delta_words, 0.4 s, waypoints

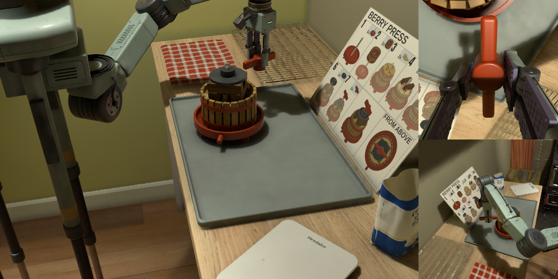R 121 597 1310, 1 100 1, -58 0 82, 34. Base. Camera 772, -2 56 83, 100 4 0

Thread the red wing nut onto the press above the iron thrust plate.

R left 77 up 59 near 45 cw 28 tipleft 1 close 10 B500500500
